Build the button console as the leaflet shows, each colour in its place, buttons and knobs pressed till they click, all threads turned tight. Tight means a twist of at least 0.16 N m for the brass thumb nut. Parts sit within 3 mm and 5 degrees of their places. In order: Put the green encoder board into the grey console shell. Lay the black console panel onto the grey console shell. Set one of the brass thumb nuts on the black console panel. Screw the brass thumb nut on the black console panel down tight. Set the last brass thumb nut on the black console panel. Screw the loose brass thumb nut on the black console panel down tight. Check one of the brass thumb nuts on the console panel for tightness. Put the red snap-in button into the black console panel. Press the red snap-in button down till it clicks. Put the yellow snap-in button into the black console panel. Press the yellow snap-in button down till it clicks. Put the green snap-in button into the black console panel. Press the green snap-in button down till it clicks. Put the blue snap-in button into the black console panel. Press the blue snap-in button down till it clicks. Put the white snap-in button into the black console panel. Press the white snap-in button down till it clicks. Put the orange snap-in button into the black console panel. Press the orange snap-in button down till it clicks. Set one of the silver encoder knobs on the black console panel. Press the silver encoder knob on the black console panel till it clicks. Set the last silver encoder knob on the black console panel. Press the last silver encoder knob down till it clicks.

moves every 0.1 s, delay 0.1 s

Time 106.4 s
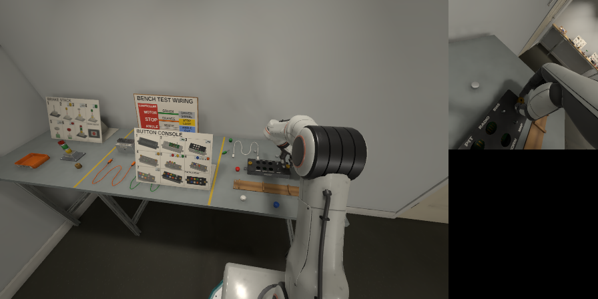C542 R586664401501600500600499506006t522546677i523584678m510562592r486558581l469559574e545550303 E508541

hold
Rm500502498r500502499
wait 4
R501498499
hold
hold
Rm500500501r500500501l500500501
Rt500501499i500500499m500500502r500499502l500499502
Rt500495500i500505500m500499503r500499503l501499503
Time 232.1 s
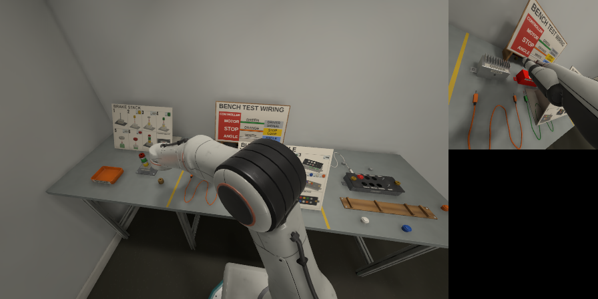C542 R473653381518598509563482576042t579647605i539704638m505718645r475706638l443675620e510545281 E508541

R521522534505500499500
R526522531504498498500
R530522528504496497500
R531521523503494496500
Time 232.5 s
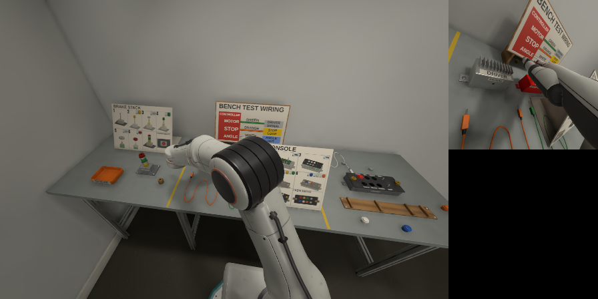C542 R482663396521597513561477575042t579647605i538704638m506717645r475706638l443675620e507551291 E508541

R530520518503494496500
R527518514503494496500
R522513509502495496500
R515508505501497497500
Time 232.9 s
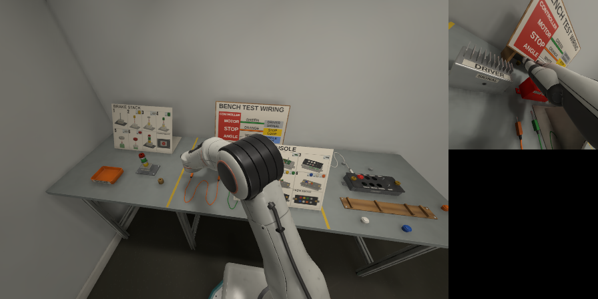C542 R494672405525595517553471580042t579647605i538704638m506717645r475706638l443675620e509554297 E508541

R507503501
hold
R500498499501500500500
hold
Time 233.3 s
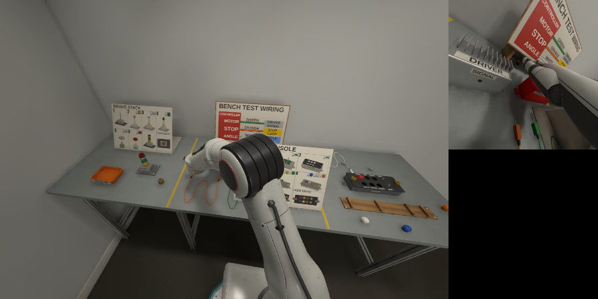C542 R496674406526595518551470581042t579647605i538704638m506717645r475706638l443675620e510554299 E508541

R501499499
hold
hold
R502498498
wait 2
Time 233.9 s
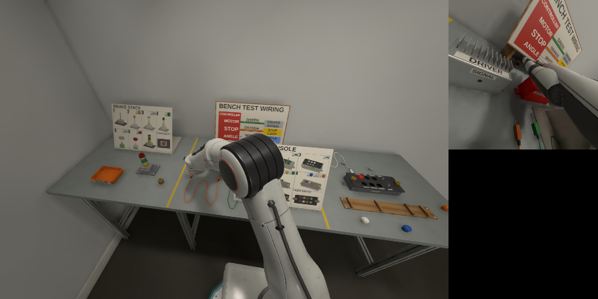C542 R496674406527595519551470581042t579647605i538704638m506717645r475706638l443675620e510554299 E508541

hold
R504504499497498498500
R507509499493495496500
R512513503492493495500
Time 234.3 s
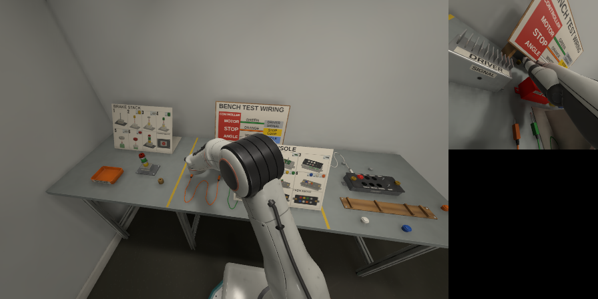C542 R498675406528595516548471583042t579647605i538704638m506717645r475706638l443675620e510554299 E508541

R515516508493492495500
R515516512496492496500
R513513516499492498500
R512510519502493500500
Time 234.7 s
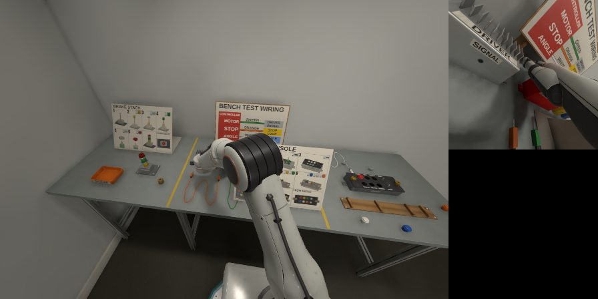C542 R503682410533594511536477590042t579647605i538704638m506717645r475706638l443675620e512557303 E508541

R511509521504493501500
R508507520505494502500
R507505518505495503500
R506503516505496503500
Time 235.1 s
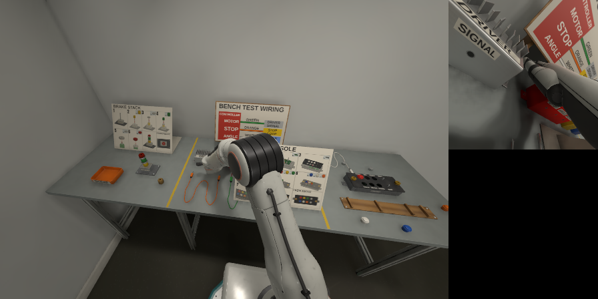C542 R507687419531594518527474592042t579647605i538704638m506717645r475706638l443675620e514560308 E508541

R504502512504497502500
R502501506
R501499501
hold
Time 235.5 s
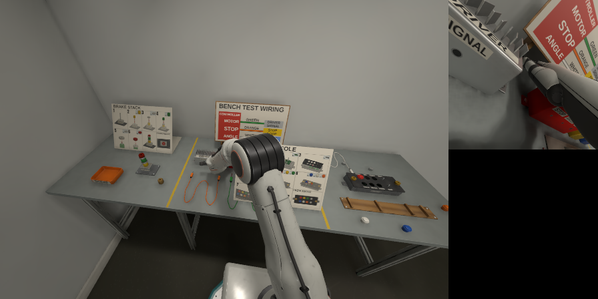C542 R508688424528594522525471592042t579647605i538704638m506717645r475706638l443675620e516562311 E508541

R501498499
hold
R501499501500499500500
R502499503501498501500
R503499504
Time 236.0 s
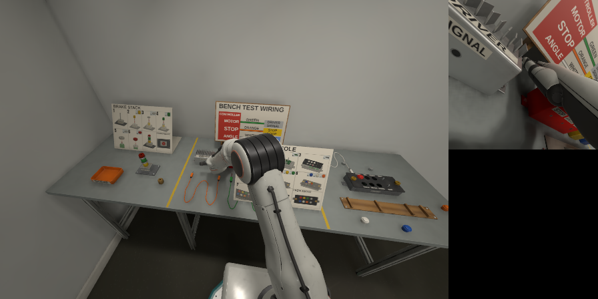C542 R508688425528593523524471592042t579647605i538704638m506717645r475706638l443675620e516562311 E508541

R503500504501499501500
R502500505500498500500
R503500504500498500500
R503500504500498500500
